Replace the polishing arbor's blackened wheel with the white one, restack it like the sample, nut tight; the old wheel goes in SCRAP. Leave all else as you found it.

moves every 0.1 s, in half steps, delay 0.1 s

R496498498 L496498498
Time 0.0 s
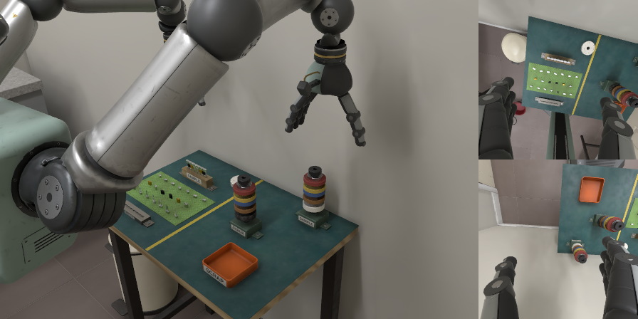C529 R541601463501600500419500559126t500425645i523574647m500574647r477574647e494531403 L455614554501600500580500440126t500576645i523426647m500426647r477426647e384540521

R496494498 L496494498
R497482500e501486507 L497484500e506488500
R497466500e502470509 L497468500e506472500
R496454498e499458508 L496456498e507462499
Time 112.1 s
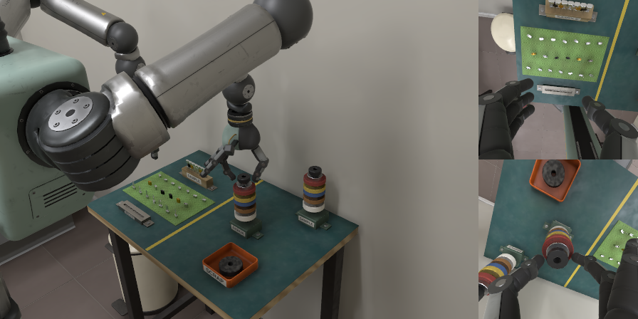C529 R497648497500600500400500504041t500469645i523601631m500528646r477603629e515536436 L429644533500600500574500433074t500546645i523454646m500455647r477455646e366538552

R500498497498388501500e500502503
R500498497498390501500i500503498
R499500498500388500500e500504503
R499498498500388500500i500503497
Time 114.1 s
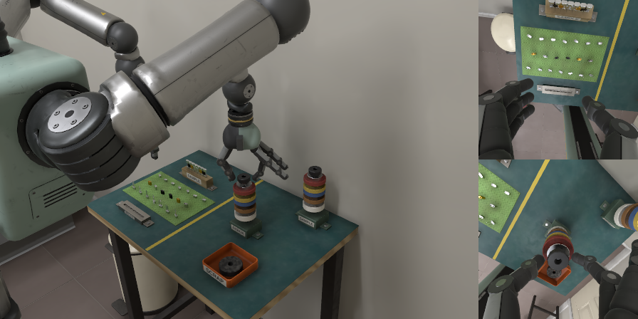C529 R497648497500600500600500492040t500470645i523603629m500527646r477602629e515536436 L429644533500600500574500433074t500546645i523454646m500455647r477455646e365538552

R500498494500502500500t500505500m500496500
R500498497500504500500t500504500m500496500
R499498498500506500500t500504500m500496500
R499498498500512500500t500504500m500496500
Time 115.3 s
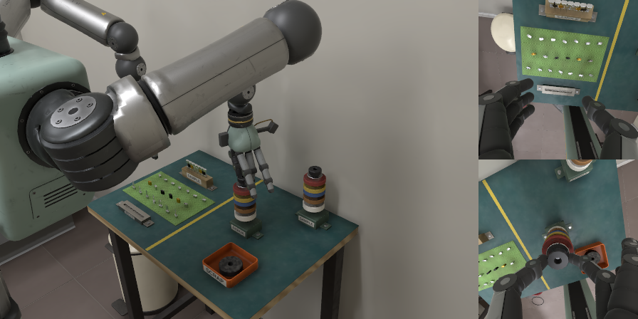C529 R497648497500600500527500404027t500477644i523593637m500521646r477593637e520545434 L429644533500600500574500433074t500546645i523454646m500455647r477455646e365538552

R499498498502612499500i500493504m500473488r500496503
R499498498502614499500t500518494i500493504e503510500
R497498497500612500500i500493504m500474489e498496501
R497498497500612500500i500493504e498502504
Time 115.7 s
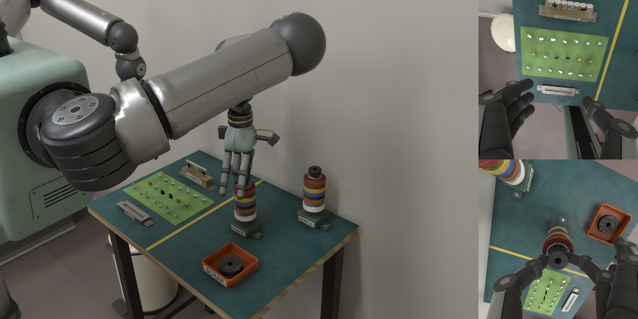C529 R497648497500600500447500415027t500476644i523584642m500521646r477588641e521547433 L429644533500600500574500433074t500546645i523454646m500455647r477455646e365538552

R499498498502612499500t500518494e500498500
R499498498502612499500
R499498498502612499500t500517494i500498501m500475490e498496501
R499498498502612499500m500476490
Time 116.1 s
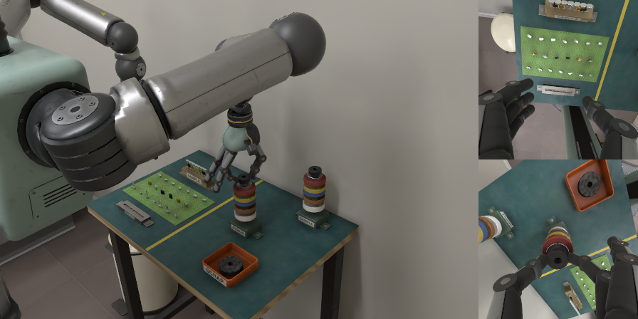C529 R497648497500600500401500483027t500476645i523580645m500521646r477589640e521548433 L429644533500600500574500433074t500546645i523454646m500455647r477455646e365538552

R499498498500612500500e500506503
R500498497500612500500i500499500m500477491e500500500
R500498497502612499500t500516495e498504504
R499498498502612499500e497500505
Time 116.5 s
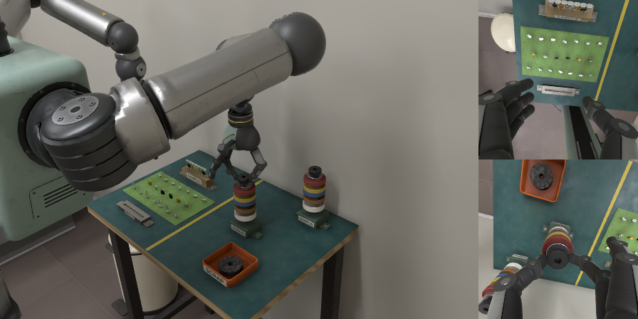C529 R497649497500600500421500561027t500476645i523578645m500521646r477589640e521548433 L429644533500600500574500433074t500546645i523454646m500455647r477455646e365538552

R499498498502614499500e497500505
R500498497500612500500e498498501
R500498497500612500500e500500500
R500498497502612499500
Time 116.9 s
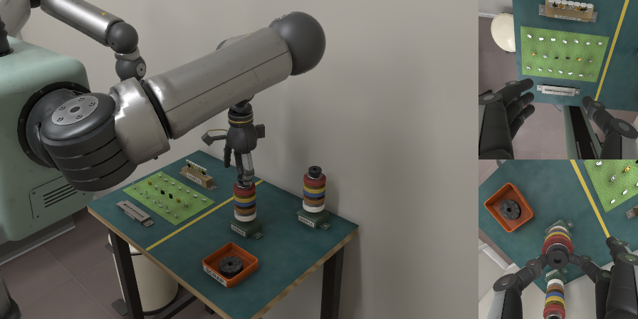C529 R497649497500600500492500600027t500476645i523578645m500521646r477589640e521548433 L429644533500600500574500433074t500546645i523454646m500455647r477455646e365538552

R497498497502612499500e503518503
R499498496500604500500t500515495i500499500m500478492e497500505
R499498498500566500500
R497498497500526500500m500479492
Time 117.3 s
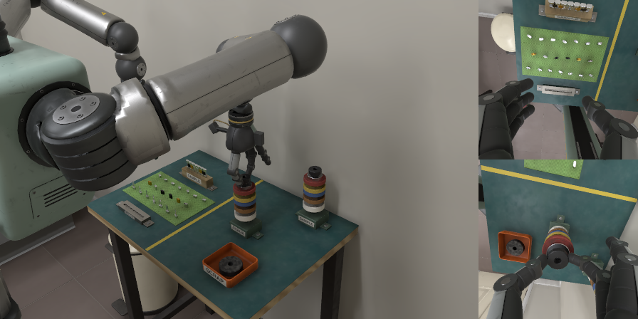C529 R497649497500600500558500582027t500476645i523577645m500521646r477589640e521549433 L429644533500600500574500433074t500546645i523454646m500455647r477455646e366538552

Rt500514495
hold
R499498498500498500500t500510497m500484495
Rt500504499m500494499
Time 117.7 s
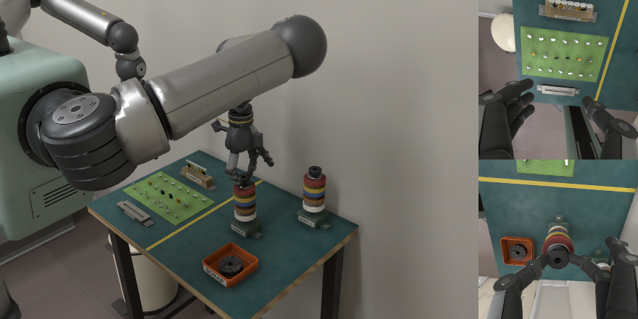C529 R497649497500600500559500580027t500476645i523577645m500521646r477589640e521549433 L429644533500600500574500433074t500546645i523454646m500455647r477455646e366538552

R499498498500498500500t500499500m500501500
R499498498500498500500
R500500500500496500500t500499500m500501500
R500500500500494500500t500499500
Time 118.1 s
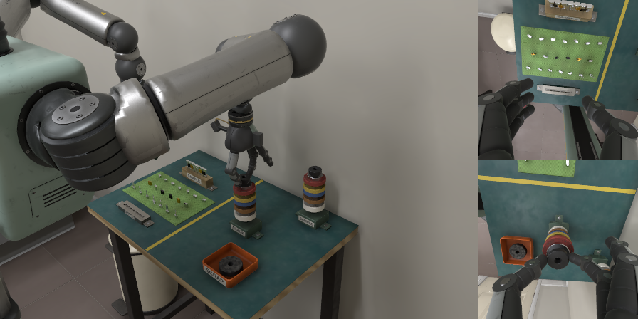C529 R497649497500600500558500582031t500474645i523577645m500523647r477589640e521549433 L429644533500600500574500433074t500546645i523454646m500455647r477455646e366538552

R499498498500488500500t500497500i500502499m500503500r500501499
R499498498500468500500t500495500i500509496m500505500r500505496
R499498498500444500500t500494500i500516491e491484508
R499498498500418500500t500497500r500512491
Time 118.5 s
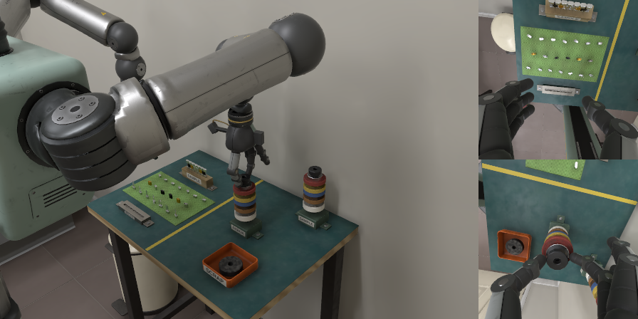C529 R497649497500600500537500593039t500470645i523584642m500527647r477589640e520547434 L429644533500600500574500433074t500546645i523454646m500455647r477455646e366538552

R500498497500400500500t500499500i500513491r500512491
R500500497500392500500i500509493r500509493e488478508
R500498497498388501500t500501500i500507495
R499498498498388501500r500504496e485472508
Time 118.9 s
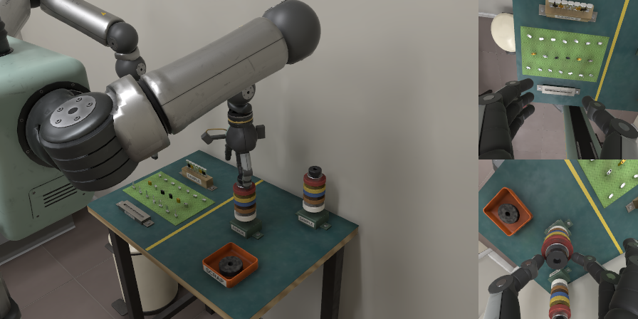C529 R497649497500600500460500592041t500469645i523597633m500528647r477599633e518542435 L429644533500600500574500433074t500546645i523454646m500455647r477455646e366538552

R499498498500388500500i500503498
R499498496500390500500i500503498
R499498496498388501500i500503498
R500498497498388501500e492492507
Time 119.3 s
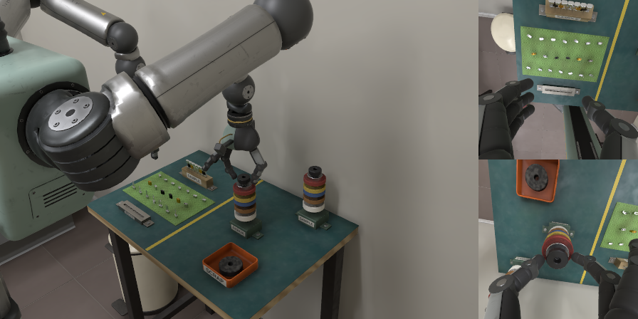C529 R497648497500600500405500532041t500470645i523602630m500528647r477602629e515537436 L429644533500600500574500433074t500546645i523454646m500455647r477455646e366538552

R500500497500388500500
R500500497501390502500e498504504
R499498498498388501500
R500498497498388501500e500504503
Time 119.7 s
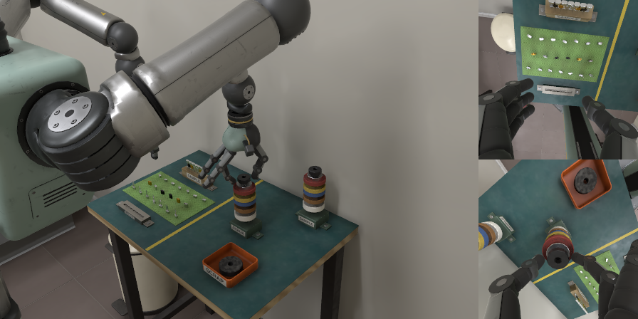C529 R497649497500600500413500452041t500470645i523603629m500528647r477602629e514536436 L429644533500600500574500433074t500546645i523454646m500455647r477455646e366538552

R500498497500388500500
R500500497500388500500e503506500
R499498498500388500500
R500498497498390501500e501506502
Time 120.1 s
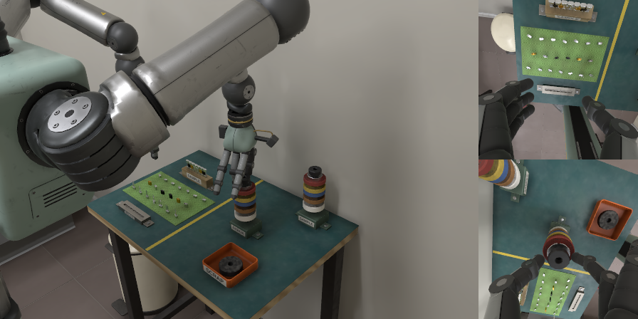C529 R497649497500600500477500403041t500470645i523603629m500528647r477602629e514535436 L429644533500600500574500433074t500546645i523454646m500455647r477455646e366538552

R500496497498388501500e504508499
R500500497498388501500e503506500
R499498498501388502500e501504502
R499498498501388502500e498500501
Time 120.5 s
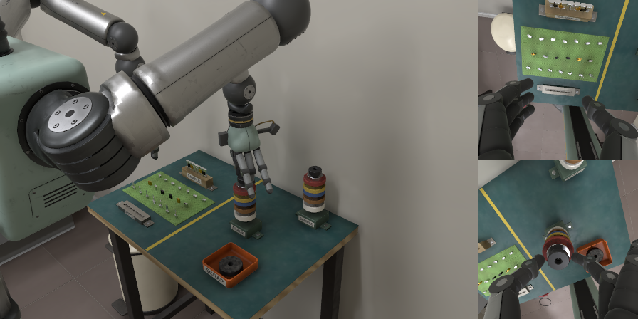C529 R497649497500600500557500418041t500470645i523603629m500528647r477602629e515536436 L429644533500600500574500433074t500546645i523454646m500455647r477455646e366538552

R500498497500388500500e500504503
R500498497500386500500
R500498500500396500500
R499498498500434500500
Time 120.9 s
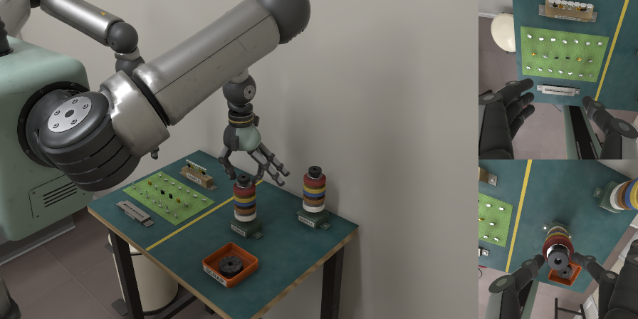C529 R498648497500600500599500485041t500470645i523603629m500528647r477602629e514534436 L429644533500600500574500433074t500546645i523454646m500455647r477455646e366538552

hold
R500500497
R500500497500500500500
hold
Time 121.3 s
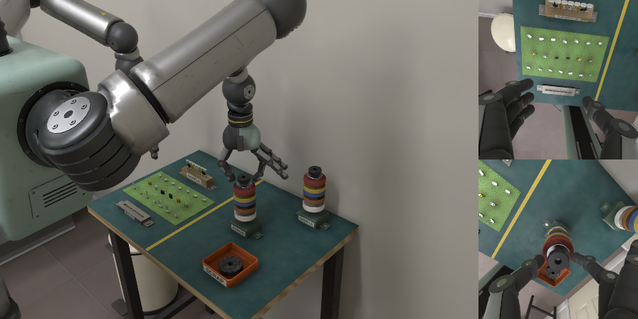C529 R497649497500600500600500496041t500470645i523603629m500528647r477602629e513534437 L429644533500600500574500433074t500546645i523454646m500455647r477455646e366538552

R500498497t500502500m500498500
R502498496500502500500t500505500m500494500
Rt500505500
R500498494500502500500t500505500m500494500
R499498496500504500500t500505500m500496500
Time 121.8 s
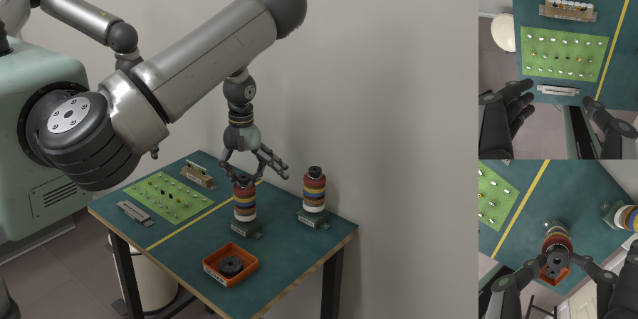C529 R498649497500600500600500495031t500474645i523603629m500523647r477602629e513534436 L429644533500600500574500433074t500546645i523454646m500455647r477455646e366538552

R500498497500506500500t500507498i500499501m500490497r500499501
R500500497500512500500t500515495i500496503m500478491r500496504
R500498497500530500500t500520492i500493506m500471486r500494505
R500498497502550499500t500517493i500493506m500475489r500494505
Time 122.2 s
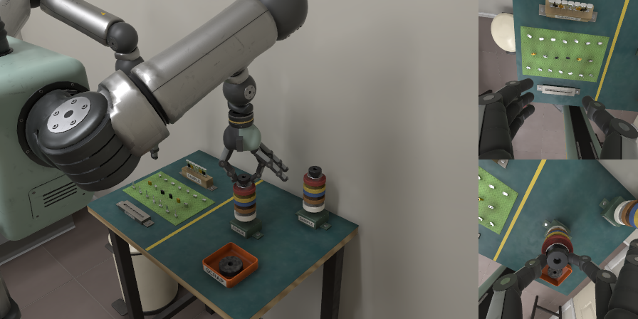C529 R498649497500600500598500483027t500476645i523599632m500520646r477600632e514535436 L429644533500600500574500433074t500546645i523454646m500455647r477455646e366538552

R500498497502576499500t500517494i500494505r500494505
R500498497502600499500i500494505m500476490r500494505
R500498497502610499500i500494504r500493505
R499498498502612499500i500495503
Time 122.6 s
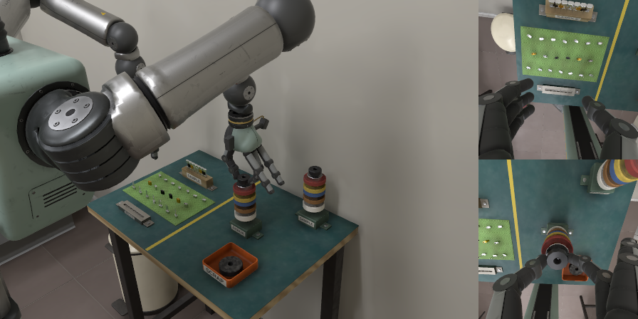C529 R498649496500600500566500425027t500476645i523592638m500520646r477593637e517540435 L429644533501600500574500433074t500546645i523454646m500455647r477455646e365538552

R499498498500612500500i500496502
R500498497500612500500i500495503r500495503
R500498497502612499500i500494504r500494503
R499498498502612499500i500493504e506522500
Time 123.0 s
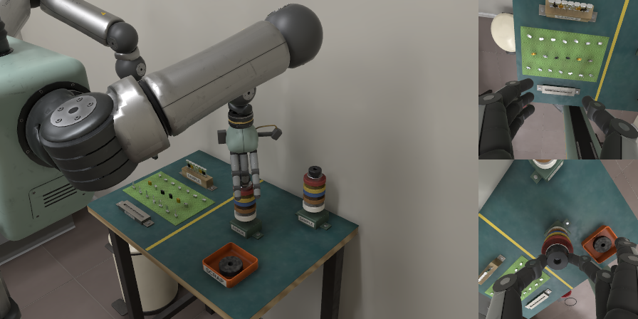C529 R497649496500600500489500401027t500476645i523586641m500520646r477587641e520546433 L429644533501600500574500433074t500546645i523454646m500455647r477455646e366538552

R500498497502612499500i500496502r500496502
R500496497502612499500i500499500r500495502e498504504
R502498499500612500500i500499500r500495502
R502498499500612500500i500498501e497500505
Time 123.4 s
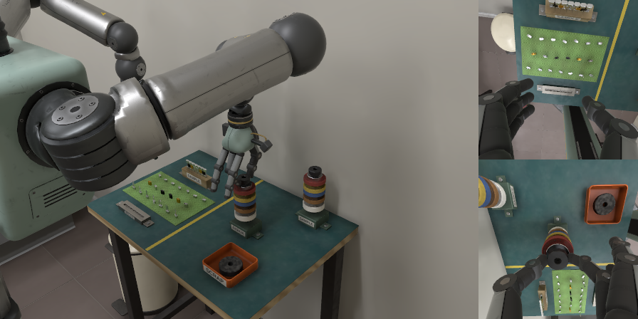C529 R497649497500600500419500441027t500476645i523582643m500521646r477580644e521549433 L429644533501600500574500433074t500546645i523454646m500455647r477455646e366538552

R500498497502612499500e497496503
R500498497502612499500i500496501r500498501e498498501 L500498497
R500498497502612499500e498496501
R500498497500612500500
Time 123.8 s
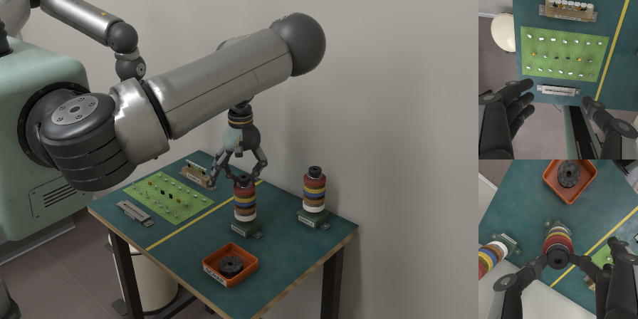C529 R497649497500600500402500521027t500476645i523578645m500521646r477578645e521548433 L429644533500600500574500433074t500546645i523454646m500455647r477455646e365538552

R500498497500612500500t500515495m500476491e495498507
R500498497500614500500
R500496497500612497500e500506503
R500498497502612499500e498498501
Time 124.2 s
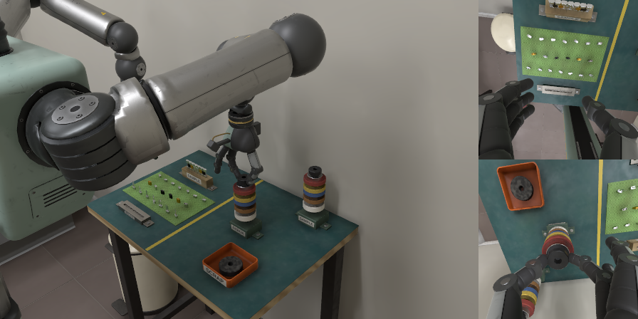C529 R497649497500600500450500587027t500476645i523578645m500521646r477577645e521549433 L429644533500600500574500433074t500546645i523454646m500455647r477455646e366538552

R500498497502612499500
R500498497500612500500i500500501m500477491e495498507
R500498497500612500500e495498507
R500498497500604500500t500514495
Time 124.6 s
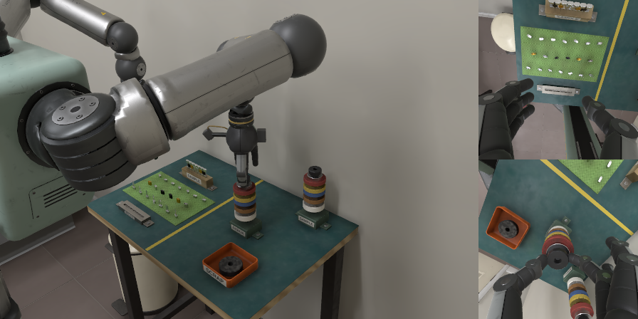C529 R498649497500600500530500595027t500476645i523578645m500521646r477577645e521548433 L429644533500600500574500433074t500546645i523454646m500455647r477455646e366538552

R500498497500568500500
hold
hold
hold
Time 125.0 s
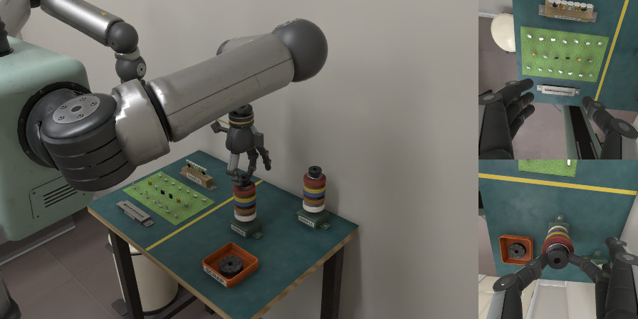C529 R498649497500600500557500582027t500476645i523578645m500521646r477577645e522550433 L429644533500600500574500433074t500546645i523454646m500455647r477455646e366538552

Rt500507498m500489497
R499498498500498500500t500499500m500499500
Rm500501500
R499498498500496500500
R499498498500494500500t500500499m500501500
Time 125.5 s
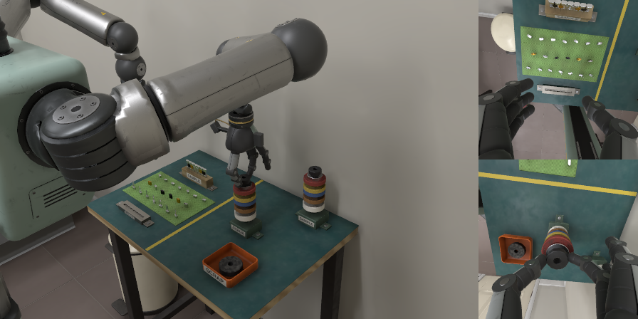C529 R498649497500600500555500583031t500474645i523578645m500523647r477577645e521550433 L429644533500600500574500433074t500546645i523454646m500455647r477455646e366538552

R497498500500490500500t500499500m500501500
R497498500500484500500t500495500i500502499m500505500r500502499
R499498498500474500500t500494500i500513493m500506500r500512494
R500498497500442500500t500495500i500519489m500505500r500517491e492486507
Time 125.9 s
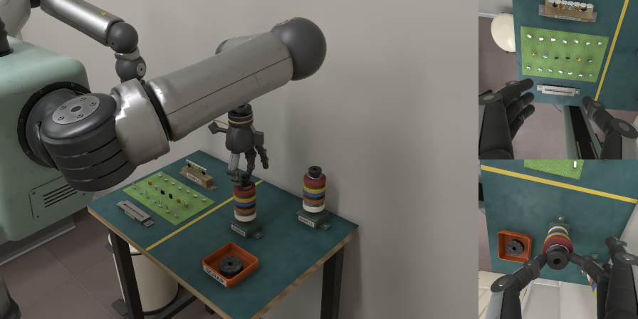C529 R497649497500600500545500589037t500471645i523580644m500526647r477580644e521550433 L429644533500600500574500433074t500546645i523454646m500455647r477455646e366538552

R500498497500408500500t500498500i500518488r500516490
R497498497500392500500t500501500i500511492r500513491e490474506
R497498497498390501500t500501500i500505496r500510492
R499498498498388501500i500507494e487474509
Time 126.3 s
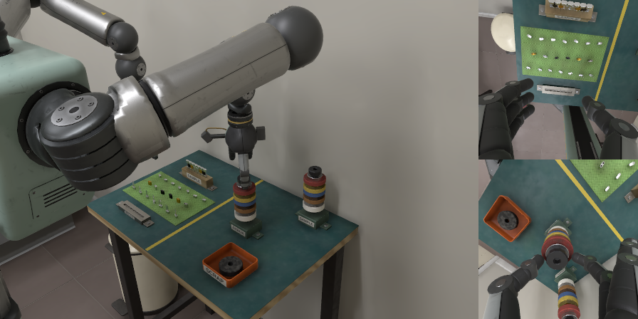C529 R497649497500600500472500596042t500469645i523595635m500529647r477598633e519544434 L429644533500600500574500433074t500546645i523454646m500455647r477455646e366538552

R500500497498388501500i500508493r500504496
R500500497500390500500i500504496r500502498
R500498497501388502500i500503497e484476509
R500498497498388501500i500503497r500501499
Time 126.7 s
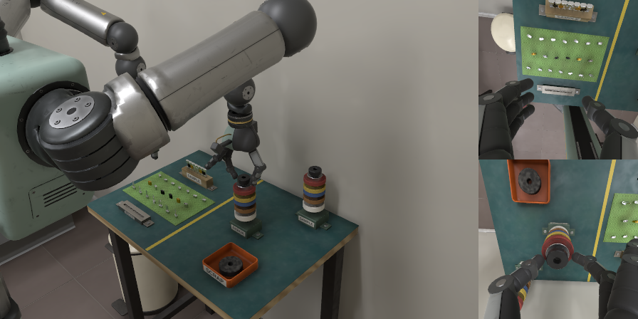C529 R497649497500600500410500544042t500469645i523599632m500529647r477602630e516539435 L429644533500600500574500433074t500546645i523454646m500455647r477455646e366538552

R499498496498388501500
R497498497500388500500e495494504
R499498498501388502500e503506500
R500498497498388501500
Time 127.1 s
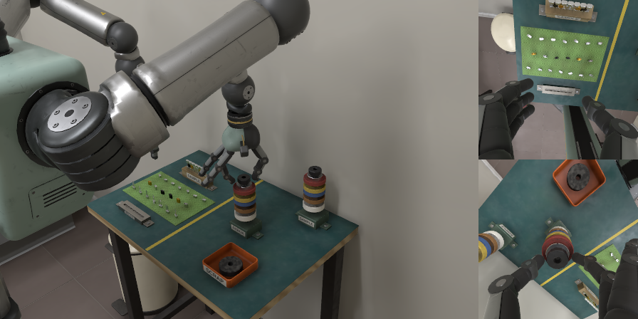C529 R497649497500600500407500463042t500469645i523600632m500529647r477602629e515536436 L429644533501600500574500433074t500546645i523454646m500455647r477455646e366538552

R502498496500388500500i500504496e500504503
R500498497500386500500
R500500497498388501500e501506502
R499498498500388500500
